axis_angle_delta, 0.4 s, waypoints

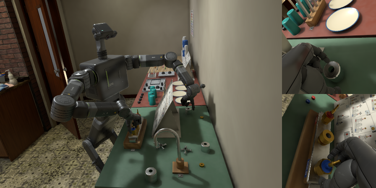R 277 -120 109, 0 0 -100, -14 99 0, 28, tips 15 16 124, 15 77 125, 6 42 74, -10 40 65, -22 40 58. L 441 383 64, 9 17 -98, 88 -47 0, 40, tips 15 -9 124, 15 -85 125, 6 -44 74, -10 -40 66, -21 -39 60. Base. Camera 978 -911 747, -57 74 -36, 81 57 -11

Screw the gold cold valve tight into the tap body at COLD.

right position: -1.3 -0.8 2.7; rotation: -0.07 0.02 -1.00 2.2; gripper: 4.7; thumb: 0.0 -1.1 0.0; index: 0.0 1.1 0.0; middle: -0.1 0.3 0.6; ring: 0.0 0.0 0.0; little: 0.1 -0.1 0.1
left position: -1.2 0.5 0.5; gripper: 4.0; thumb: 0.0 0.0 0.0; index: 0.0 0.0 0.0; middle: 0.0 0.0 -0.1; ring: 0.0 0.0 0.0; little: 0.0 0.0 0.0
base: 0.0 0.0 0.0
